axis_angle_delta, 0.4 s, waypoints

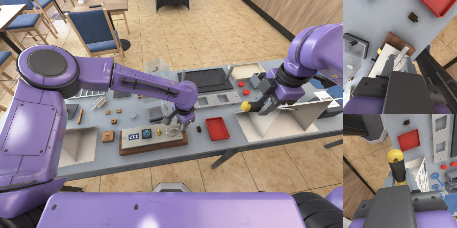R 381 -301 318, 0 -1 -100, 100 1 0, 31. L 415 -48 136, 0 0 -100, -85 -53 0, 32. Base. Head 0 57. Camera 120 -1 683, 54 0 -84, 0 -100 0

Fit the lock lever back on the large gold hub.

right position: 0.0 0.1 0.0; rotation: -0.96 0.28 0.02 0.1; gripper: 0.0
left position: 0.3 -0.8 -0.1; rotation: 0.00 0.02 1.00 6.3; gripper: 3.6
base: 0.0 0.0 0.0
head: 0.0 -0.1
